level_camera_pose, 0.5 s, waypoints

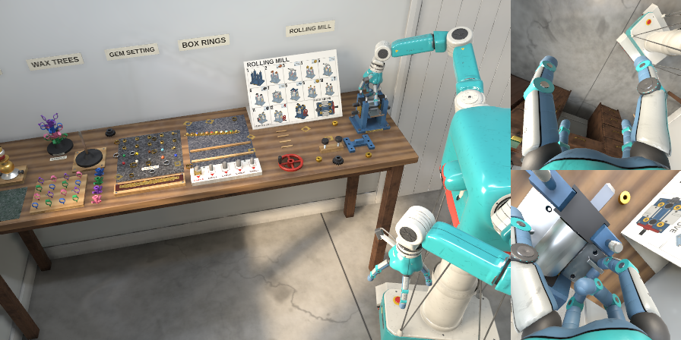R 434 1136 1726, -23 97 -6, -18 2 98, 70, tips 0 -101 104, 12 0 123, 0 -17 79, -2 0 118. L 323 1025 692, -1 100 0, 13 0 99, 126, tips 0 73 123, 73 0 123, 0 -73 123, -73 0 123. Base. Camera 1252, -3 67 74, 100 5 0
R609784681477597494482502598070t500500500i500500500m500500500r500500500 L581756423499600500513500599126t500500500i500500500m500500500r500500500 B500500500

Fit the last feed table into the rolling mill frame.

R609786681477597494482502598069t500501501i484500491r515500487
